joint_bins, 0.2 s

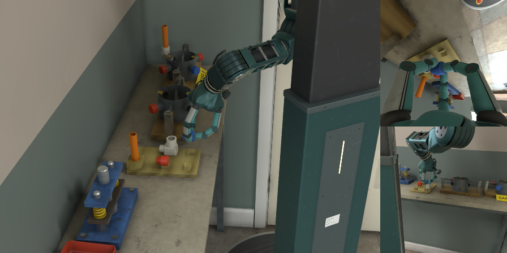R joints -108 -11 104 -42 -91 -64, 72 304 73, -2 35 -93, -100 3 4, 17, tips 0 -22 152, 5 3 144, -19 11 152. Torso joints 835. Base. Camera -1032 758 812, 80 -32 -51, -39 -92 -3

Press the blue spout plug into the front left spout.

134 125 134 129 117 136 3 128 128 128 128 128 128 128 128 128 128 128 128 128
